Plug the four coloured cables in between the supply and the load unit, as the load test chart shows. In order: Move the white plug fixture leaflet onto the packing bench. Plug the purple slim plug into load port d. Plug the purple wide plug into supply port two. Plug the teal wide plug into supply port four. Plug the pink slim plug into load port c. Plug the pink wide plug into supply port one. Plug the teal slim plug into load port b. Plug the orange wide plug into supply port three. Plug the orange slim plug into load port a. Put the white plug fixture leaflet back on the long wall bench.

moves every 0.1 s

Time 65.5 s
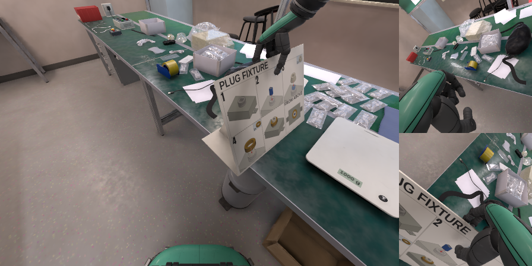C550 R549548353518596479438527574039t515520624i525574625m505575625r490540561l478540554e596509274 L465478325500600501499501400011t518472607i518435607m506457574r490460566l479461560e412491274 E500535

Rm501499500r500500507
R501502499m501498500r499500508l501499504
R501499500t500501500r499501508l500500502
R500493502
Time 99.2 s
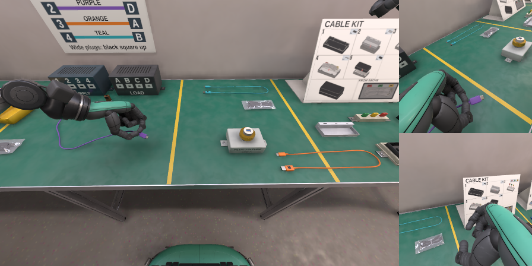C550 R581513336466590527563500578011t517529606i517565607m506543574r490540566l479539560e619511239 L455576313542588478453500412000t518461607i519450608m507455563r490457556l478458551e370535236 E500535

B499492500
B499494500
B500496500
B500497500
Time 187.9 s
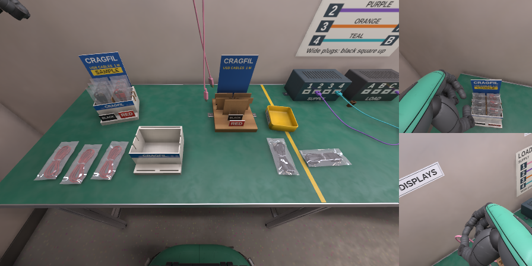C550 R494486344438555556567500574000t518538607i519550609m506545563r490543555l478542551e582492273 L414515336534590527562500422005t517468607i518439608m506456574r490460566l478461559e374526248 E500535

hold
hold
B500499500
B500494500
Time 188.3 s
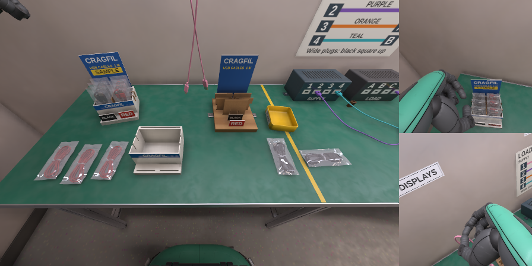C550 R494486344438555556567500574000t518538607i519550609m506545563r490543555l478542551e582492273 L414515336534590527562500422005t517468607i518439608m506456574r490460566l478461559e375526248 E500535

B500485500
B500476501
B499467501
B499459501
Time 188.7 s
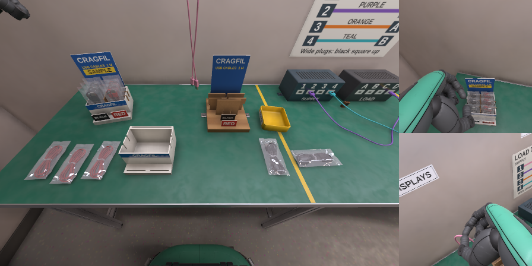C550 R494486344438555556567500574000t518538607i519550609m506545563r490543555l478542551e582492273 L414515336534590527562500422005t517468607i518439608m506456574r490460566l478461559e375526248 E500535

B499451501
B499445501
B499440501
B499435501
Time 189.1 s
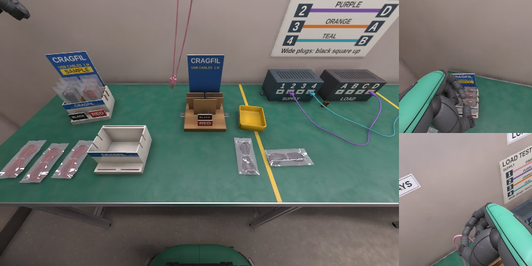C550 R494486344438555556567500574000t518538607i519550609m506545563r490543555l478542551e582492273 L414515336534590527562500422005t517468607i518439608m506456574r490460566l478461559e375526248 E500535

B499432501
B499430501
B499430501
B499430502
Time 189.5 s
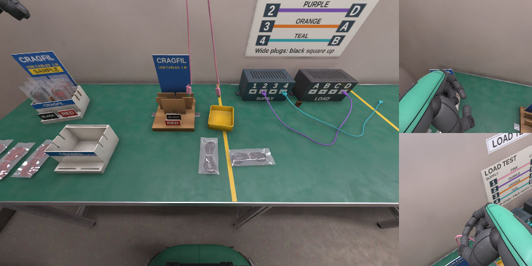C550 R494486344438555556567500574000t518538607i519550609m506545563r490543555l478542551e585492273 L414515336534590527562500422005t517468607i518439608m506456574r490460566l478461559e378526248 E500535

B499432502
B500435501
B500440501
B499446501
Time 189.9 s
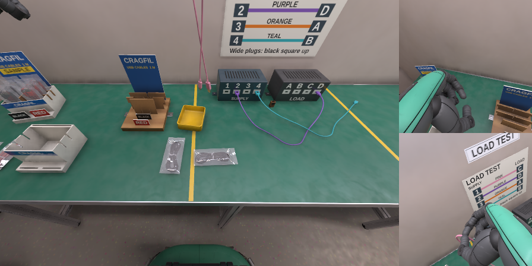C550 R494486344438555556567500574000t518538607i519550609m506545563r490543555l478542551e584492274 L414515336534590527562500422005t517468607i518439608m506456574r490460566l478461559e377526248 E500535

B499452501
B499459500
B499467501
B500476500
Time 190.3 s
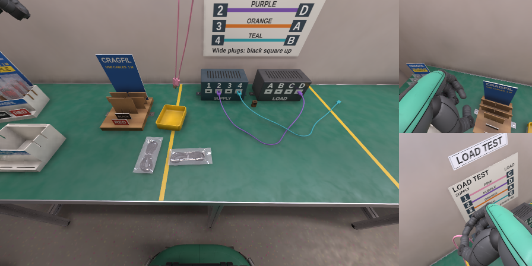C550 R494486344438555556567500574000t518538607i519550609m506545563r490543555l478542551e581492273 L414515336534590527562500422005t517468607i518439608m506456574r490460566l478461559e374526248 E500535

B500485500
hold
hold
hold
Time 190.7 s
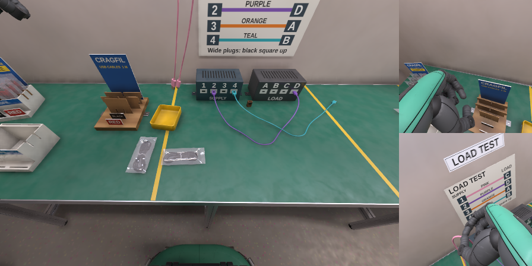C550 R494486344438555556567500574000t518538607i519550609m506545563r490543555l478542551e582492273 L414515336534590527562500422005t517468607i518439608m506456574r490460566l478461559e374526248 E500535

hold
hold
hold
hold
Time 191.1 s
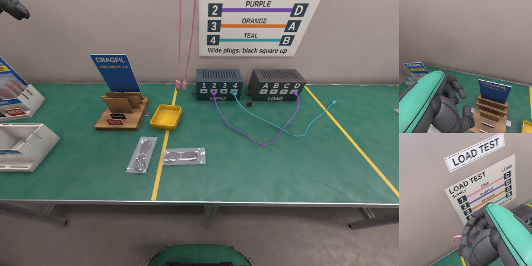C550 R494486344438555556567500574000t518538607i519550609m506545563r490543555l478542551e581492273 L414515336534590527562500422005t517468607i518439608m506456574r490460566l478461559e374526248 E500535

hold
hold
hold
hold
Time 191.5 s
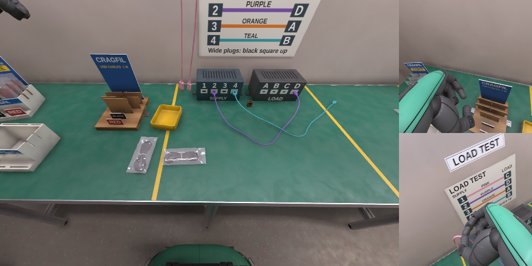C550 R494486344438555556567500574000t518538607i519550609m506545563r490543555l478542551e582492273 L414515336534590527562500422005t517468607i518439608m506456574r490460566l478461559e374526248 E500535

hold
hold
hold
hold
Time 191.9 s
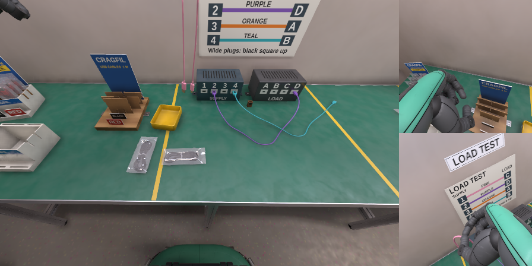C550 R494486344438555556567500574000t518538607i519550609m506545563r490543555l478542551e582492273 L414515336534590527562500422005t517468607i518439608m506456574r490460566l478461559e375526248 E500535

hold
hold
hold
hold
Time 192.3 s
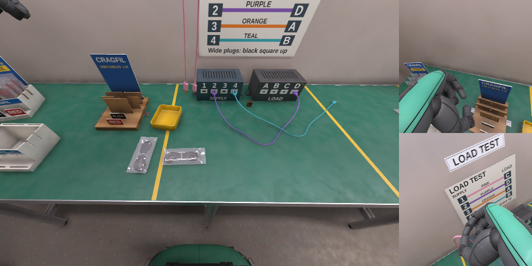C550 R494486344438555556567500574000t518538607i519550609m506545563r490543555l478542551e582492273 L414515336534590527562500422005t517468607i518439608m506456574r490460566l478461559e374526248 E500535

R501500500500498499500
R501501500499495499500
R502503500498491498500
R503504501498488497500
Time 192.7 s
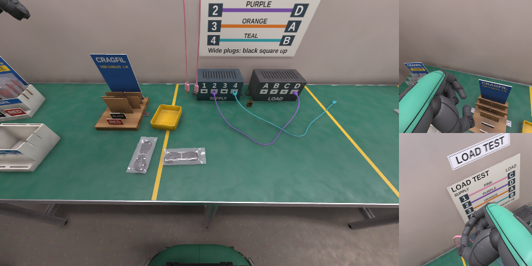C550 R494486344436557551562500579000t518538607i519550609m506545563r490543555l478542551e584493273 L414515336534590527562500422005t517468607i518439608m506456574r490460566l478461559e375526248 E500535

R504506501498485496500
R505506501497482496500
R505507501497481495500
R504506502497481495500t500511493i502489492
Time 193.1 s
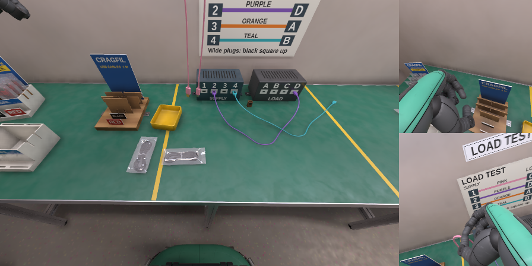C550 R496489344429563532541499591000t518538607i519550609m506545563r490543555l478542551e589499273 L414515336534590527562500422005t517468607i518439608m506456574r490460566l478461559e374526248 E500535

R503506502498481495500t500510494i502490493e507509500
R503506501499481495500
R504506501499481494500t501511493i502489492
R504507501499481494500t500510494i502490493
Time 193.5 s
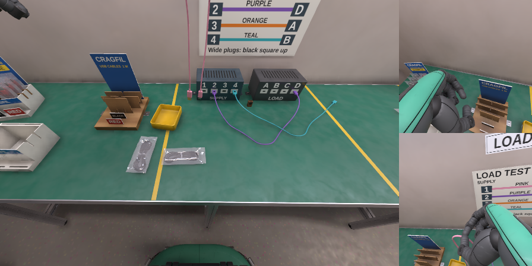C550 R497492344429570511515499599000t518538607i519550609m506545563r490543555l478542551e591502274 L414514336534590527562500422005t517468607i518439608m506456574r490460566l478461559e375526248 E500535

R503507501500481494500
R503507501500482495500
R502506501500481495500
R502507501501481494500
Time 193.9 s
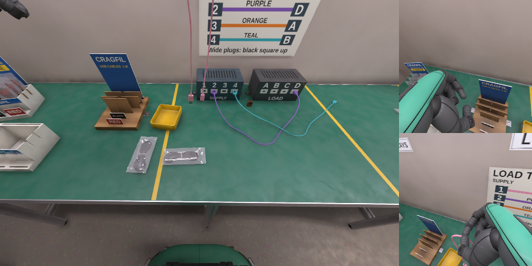C550 R499495343435575492487499599000t518538607i519550609m506545563r490543555l478542551e589506277 L414514336534590527562500422005t517468607i518439608m506456574r490460566l478461559e374526248 E500535

R502507501501481494500
R503506501502482495500
R502507500502481495500
R502507500502481495500
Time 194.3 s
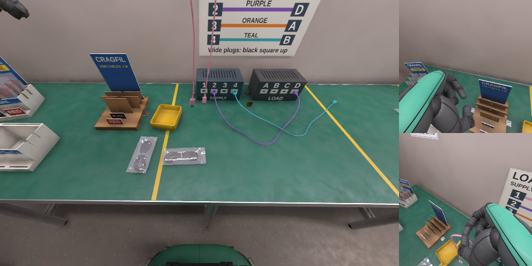C550 R500498343445580477461499592000t518538607i519550609m506545563r490543555l478542551e584509281 L414514336534590527562500422005t517468607i518439608m506456574r490460566l478461559e375526248 E500535

R502507500502481496500e486500507
R502507500502481497500
R503507498502481497500
R503508497502481497500
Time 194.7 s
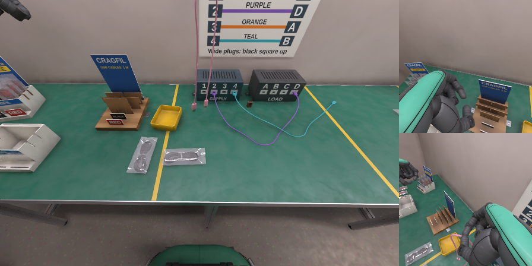C550 R501502343457584466437499578000t518538607i519550609m506545563r490543555l478542551e578510284 L414515336534590527562500422005t517468607i518439608m506456574r490460566l478461559e374526248 E500535

R502507497502480498500
R502507497502480498500
R502507498503481498500
R502507499503482498500
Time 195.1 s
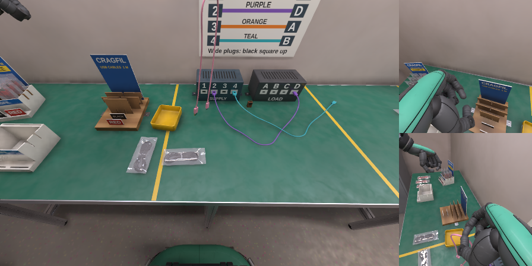C550 R503506342471586459418499557000t518538607i519550608m506545563r490543555l478542551e570510287 L414515336534590527562500422005t517468607i518439608m506456574r490460566l478461559e374526248 E500535

R504509498502483498500
R507513495502486498500
R512518488501490499500
R516522480501494500500e535521497
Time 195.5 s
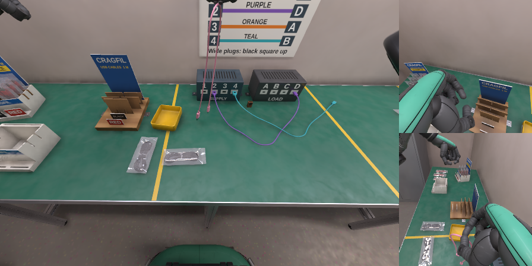C550 R506511339482588456408500539000t518538607i519550608m506545563r490543555l478542551e568512288 L414515336534590527562500422005t517468607i518439608m506456574r490460566l478461559e375526248 E500535

R520524473500497500500t500511493i502489492e546525491
R522525469t501513492i503488491e548526486
R523525467t501515490i503486489e546525482
R523524466t501517489i503485488
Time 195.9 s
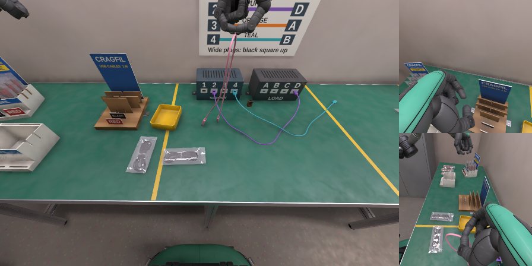C550 R515522327483588457407500536000t518538607i519550608m506545563r490543555l478542551e587522282 L414514336534590527562500422005t517468607i518439608m506456574r490460566l478461559e374526248 E500535

R522525466t502519487i504483486
R522526467t502519487i504483486
R521529469
R520531471
